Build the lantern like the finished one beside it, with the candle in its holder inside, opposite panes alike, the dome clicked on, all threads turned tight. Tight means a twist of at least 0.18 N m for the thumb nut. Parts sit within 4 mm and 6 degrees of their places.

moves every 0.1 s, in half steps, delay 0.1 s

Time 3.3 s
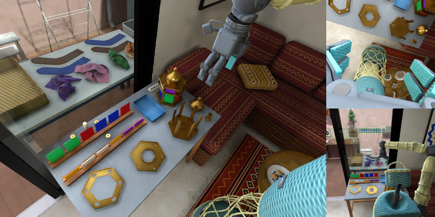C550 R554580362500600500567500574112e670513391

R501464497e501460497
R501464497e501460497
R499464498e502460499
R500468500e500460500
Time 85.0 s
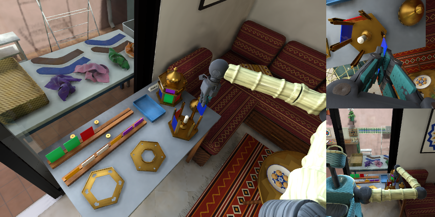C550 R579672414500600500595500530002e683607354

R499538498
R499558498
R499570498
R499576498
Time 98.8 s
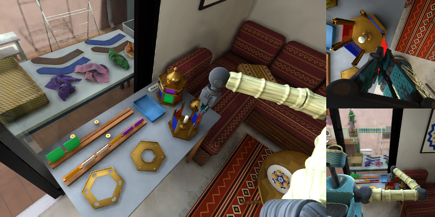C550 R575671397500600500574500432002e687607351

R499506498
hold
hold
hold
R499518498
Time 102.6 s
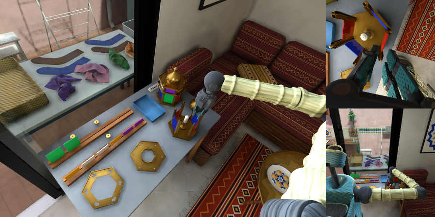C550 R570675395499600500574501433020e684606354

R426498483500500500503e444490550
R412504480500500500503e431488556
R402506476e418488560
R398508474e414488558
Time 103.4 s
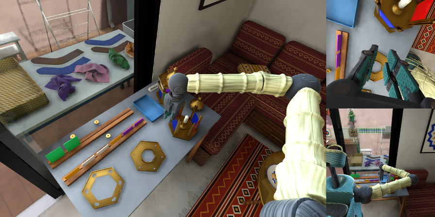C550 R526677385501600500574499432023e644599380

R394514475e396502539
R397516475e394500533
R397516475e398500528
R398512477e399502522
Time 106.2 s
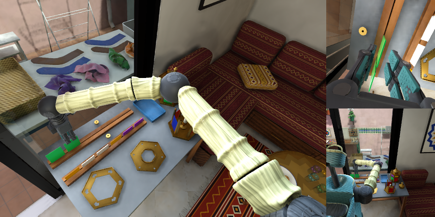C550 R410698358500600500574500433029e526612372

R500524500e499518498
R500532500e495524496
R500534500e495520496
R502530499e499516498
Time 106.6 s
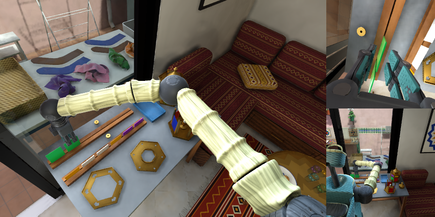C550 R410704358500600500574500433029e526615371

R502524499e499514498
R500510500e499506498
hold
hold
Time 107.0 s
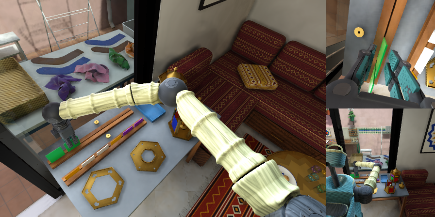C550 R410708358500600500574500433029e526618371

R500500500500500500471
R500500500
hold
hold
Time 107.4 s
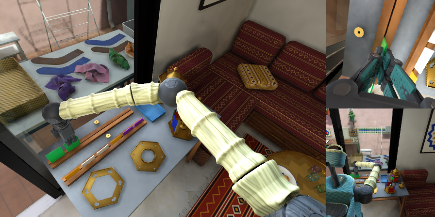C550 R410708358500600500574500433002e526618371

hold
hold
R500476500
R500452500
R500430500e504466507
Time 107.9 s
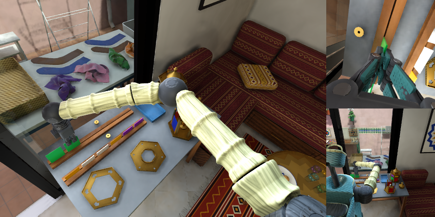C550 R410705358500600500574500433002e526614371

R502420499e507464507
R506424501500498500500
R511436502500496500500e514466510
R522450504499490498500e523478513
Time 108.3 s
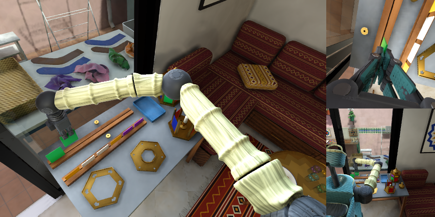C550 R411688358499600500575501434002e529606373

R536458507499486498500
R551470511500480500500
R564480513500474500500e562486528
R576486516499470498500e572494531
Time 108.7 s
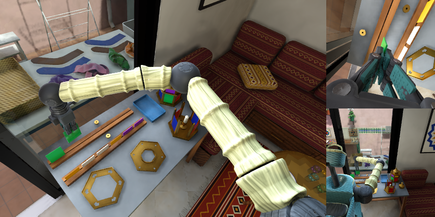C550 R420680360499600501583501444002e540602379

R584486518499466498500e579490531
R588486520499462498500e585488530
R593492520499462498500e591496528
R592486522499464498500e590492524
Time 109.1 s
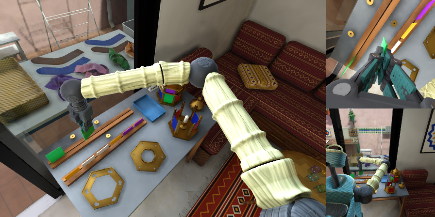C550 R439678364499600501595501468002e559600386

R593488520499464498500e590490519
R592490518499462498500e592492515
R591484521499462498500e593492512
R593488520499464498500e590498509
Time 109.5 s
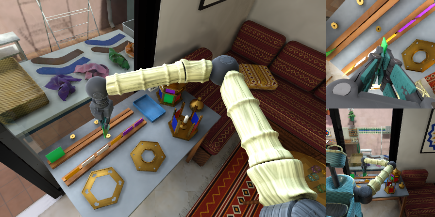C550 R460675369499600500600501496002e580598389

R591488521499464498500e590494505
R591490521499462498500e589496500
R591488521499462498500e594496497
R590486519500464500500e596496493
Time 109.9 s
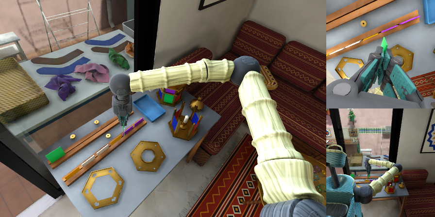C550 R480673374499600500597501525002e601597390

R590486519500464500500e591498489
R591486521501464497500e592502486
R591488521501464497500
R592490518499462498500
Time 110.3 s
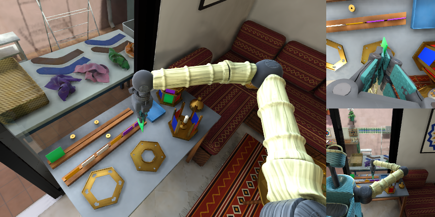C550 R501670378499600500586500551002e623597387

R590488519499462498500
R590486519500464500500e593506469
R590486519500464500500e590514466
R591488521501464497500e586514464
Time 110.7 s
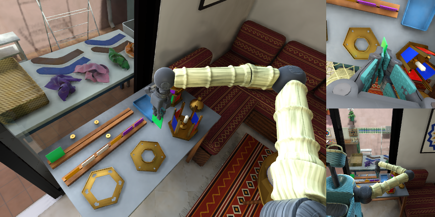C550 R519668382499600500570501571002e639597382

R591488521501464497500
R587490519499464498500
R586490517500464500500
R579494517500468500500
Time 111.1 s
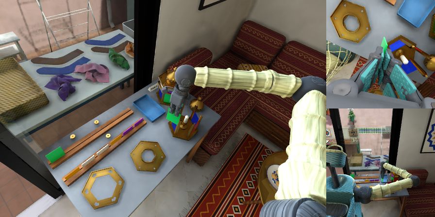C550 R541665388500600500545500589002e663600370

R568496515499472498500
R554496512501478497500
R540498509502482499500
R527504504500488500500
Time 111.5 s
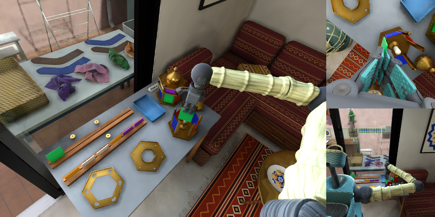C550 R556664391500600500526500597002e674602362

R514508500500494500500
R504506499
R500502500
hold
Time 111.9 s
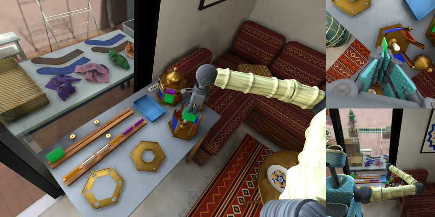C550 R559666391500600500522500598002e675603361

hold
R499500498
R499504498
R498508497
R498508497
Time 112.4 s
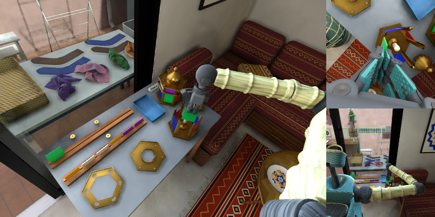C550 R559667391500600500522500598002e675603361

R499508498
R499508498
R500508500
R500508500
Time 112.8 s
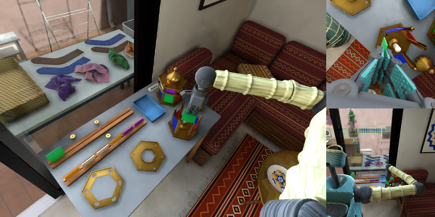C550 R559669391500600500522500598002e675603361

R499508498
R499508498
R499508498
R499508498
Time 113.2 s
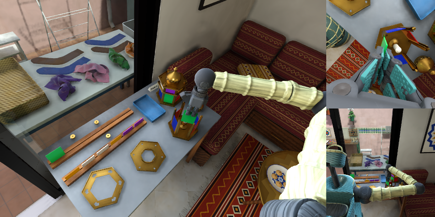C550 R559671391500600500522500598002e675604361

R499508498
hold
hold
R499500498
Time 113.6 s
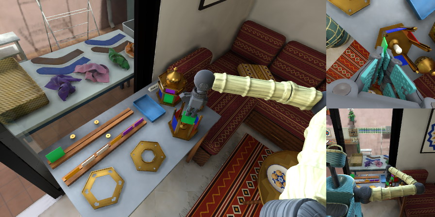C550 R559672391500600500522500598002e675604361

hold
R499502498
R499518498
R499538498
R500556500
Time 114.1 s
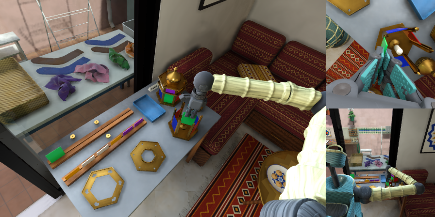C550 R559677391500600500522500598002e674604362

R500570500
R499576498
R499576498
R499566498
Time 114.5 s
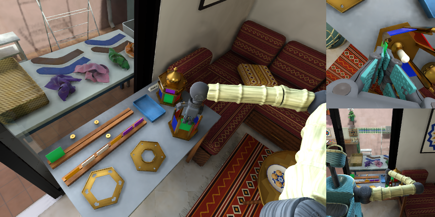C550 R558694391500600500522500598002e672606364

R501556497
R501540497
R499526498e497514499
R500518500
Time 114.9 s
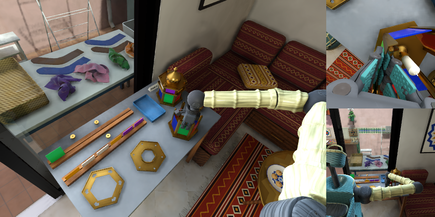C550 R558704391500600500522500598002e670608365

R500516500
R499508498
R499502498
hold
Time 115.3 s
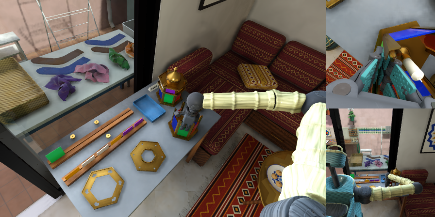C550 R559706391500600500522500598002e670609365

hold
R499498498500500500514
hold
hold
hold
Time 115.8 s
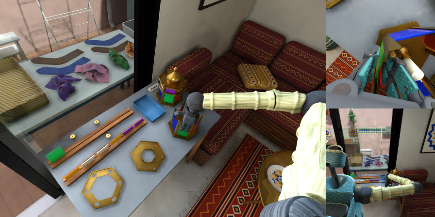C550 R559706391500600500522500598020e670609365

hold
hold
R500476500
R500452500
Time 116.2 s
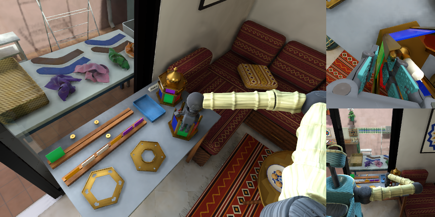C550 R559706391500600500522500598020e670609365

R499430498
R498418497
R499416498
R497422499
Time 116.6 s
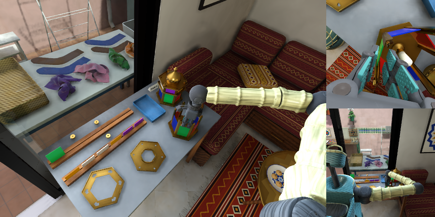C550 R559689391499600500522500598020e674606362

R489434498499498498500
R478448493499496498500
R466462489500494500500
R454474485500492500500
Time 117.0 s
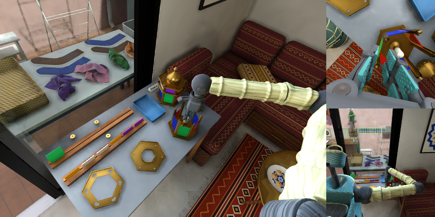C550 R555676390500600500520500598020e671603364

R441488480500490500500e451496535
R427498477500488500503
R413508474499484498500
R403508471500482500500
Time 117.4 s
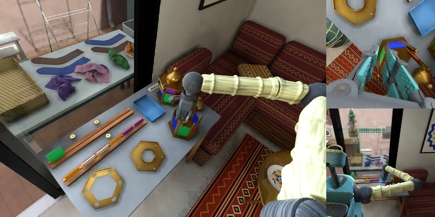C550 R541674386500600500511500599023e657602373

R399510469500482500500
R398512467500480500500e400498545
R397514468501480502500e394502540
R397516468501482502500e398500535
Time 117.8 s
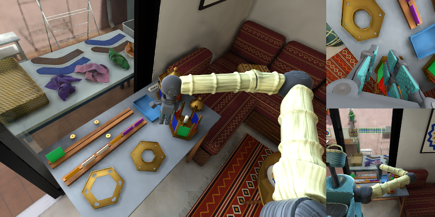C550 R519677379501600500496500600023e634600383

R397514468500482500500e390500530
R396512467500480500500e390500526
R397514468501480502500e390504519
R399516469499482503500e398506513
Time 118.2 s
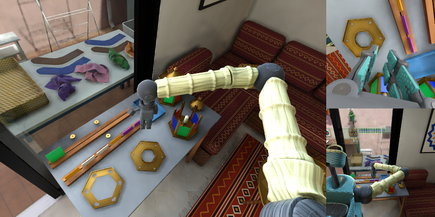C550 R496680372501600500482500598023e609600389

R399516469499482503500e392508508
R398512470501480502503e397506504
R399514469501480502500e395506498
R398516467500482500500e395508494
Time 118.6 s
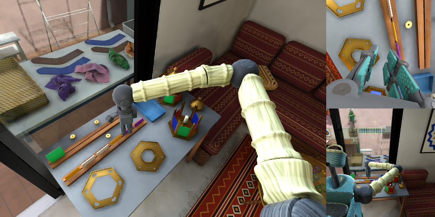C550 R473683365500600500467500595026e585602390

R398514470500482500500e397512490
R398514470501480502500e395514484
R399516469501480502500
R399516469501482502500e402518476
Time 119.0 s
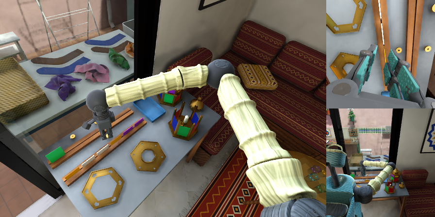C550 R450687358501600500454501589026e561604386

R398512470501482502500e403516471
R398516467501482502503e404516465
R398516470501482502500e404518461
R398516470501480502500e405518455
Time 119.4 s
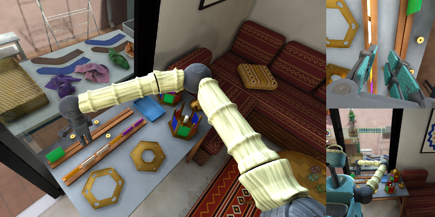C550 R428690351501600500442500581029e539608378

R403514471501482502500e411520454
R410512474501484502500e424516455
R424514476501484502500e429516456
R436508483501488502500e446510462
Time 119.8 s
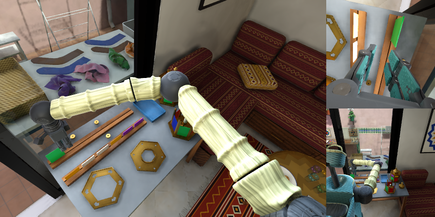C550 R407694344501600500431501573029e520612368

R451506487499492503500e458510470
R463512488501492502500e469510475
R477516494e482510483
R488520496501498502500
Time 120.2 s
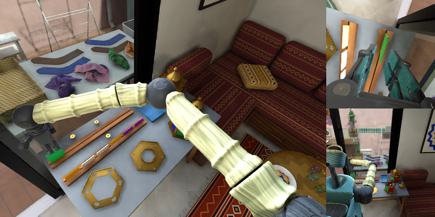C550 R397695342500600500427500568029e513613362

R497514502
hold
R502500499500500500500
hold
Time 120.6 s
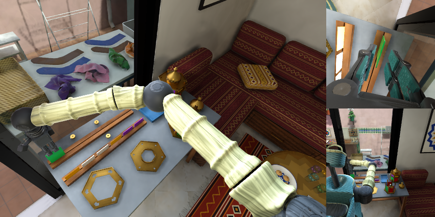C550 R395698341500600500426500567029e512615361

R500502500
R500512500
R501524502
R500532500
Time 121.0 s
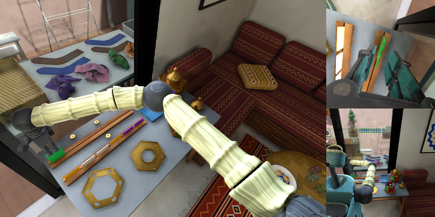C550 R395700341500600500426500567029e511616361

R500534500e497522495
R500530500e503522498
R501524502
R502514499
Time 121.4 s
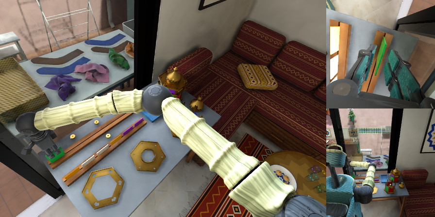C550 R395707342500600500426500567029e511621360

hold
hold
R500500500500500500471
hold
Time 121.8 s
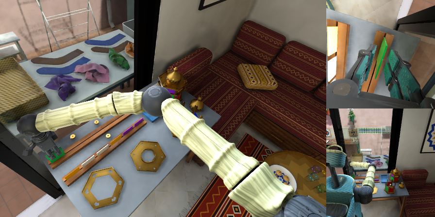C550 R396708341500600500426500567029e511621360

hold
hold
hold
hold
